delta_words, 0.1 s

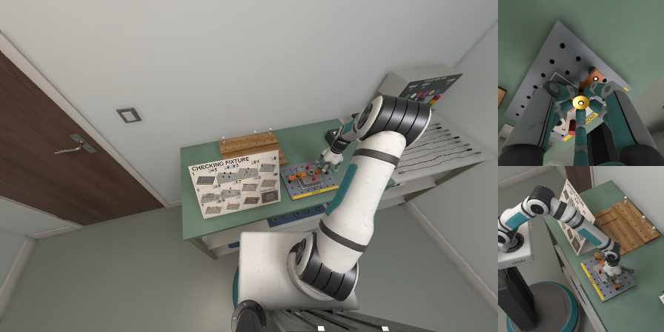R 432 769 547, 0 100 -1, 0 -1 -100, 27, tips 0 -21 146, 20 -6 146, 12 18 146, -13 18 146, -20 -6 146. Base. Camera 861, 0 81 59, 100 0 0

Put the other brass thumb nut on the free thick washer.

R right 0 ccw 26 open 6t500498500i502499500m502502500r499502500l498500499
